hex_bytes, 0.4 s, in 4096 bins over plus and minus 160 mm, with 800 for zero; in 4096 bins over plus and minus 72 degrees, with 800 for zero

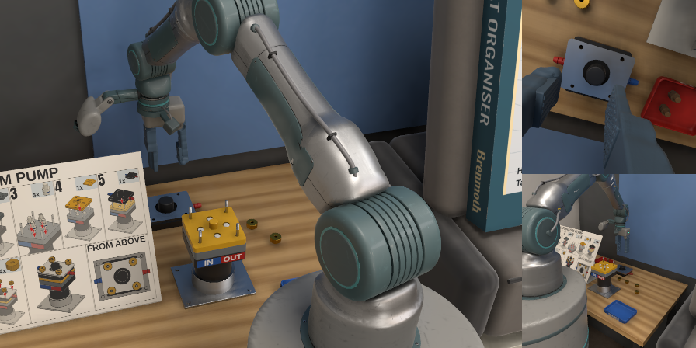R -179 928 1301, 1 100 -1, -95 1 -32, 46. Base. Camera 1086, 3 59 81, 100 -5 0

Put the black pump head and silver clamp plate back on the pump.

7DF808B2A8048017FA7E3800800800
